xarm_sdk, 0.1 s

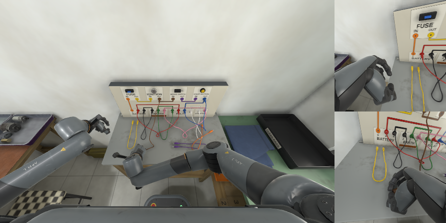R 384 205 2, 4 42 -91, 91 -38 -14, 0, tips 16 37 108, 25 53 109, 6 44 67, -13 41 60. L 470 331 167, 13 -36 -92, -81 -57 11, 10, tips 17 -28 108, 26 -65 109, 6 -44 75, -13 -40 67. Base. Head 0 49. Camera 128 0 699, 66 0 -75, 0 -100 0
right.set_servo_cartesian([384.4, 204.7, 2.3, -171.3, -23.6, 63.8])
right.set_gripper_position(0)
right.move_thumb(15.7, 36.8, 107.6)
right.move_index(24.5, 53.5, 108.9)
right.move_middle(5.6, 44.3, 67.4)
right.move_ring(-13.4, 41.3, 59.6)
left.set_servo_cartesian([469.7, 330.5, 167.0, 173.3, -21.6, -52.5])
left.set_gripper_position(90)
left.move_thumb(17.0, -27.8, 107.6)
left.move_index(25.6, -65.0, 108.9)
left.move_middle(5.6, -43.9, 74.8)
left.move_ring(-13.1, -40.4, 66.7)
base.move(0.0, 0.0, 0.0)
head.move(0.1, 48.7)

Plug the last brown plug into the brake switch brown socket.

right.set_servo_cartesian([384.2, 204.6, 2.2, -171.3, -23.6, 63.8])
right.set_gripper_position(79)
right.move_thumb(16.7, 25.8, 107.6)
right.move_index(25.5, 65.5, 108.9)
right.move_middle(5.6, 43.3, 71.4)
right.move_ring(-13.3, 40.3, 63.6)
left.move_thumb(16.8, -27.5, 107.7)
left.move_index(25.4, -65.1, 108.8)
left.move_middle(5.6, -44.0, 74.1)
left.move_ring(-13.2, -40.5, 67.0)
base.move(-0.1, 0.0, 0.0)
head.move(0.2, 48.7)
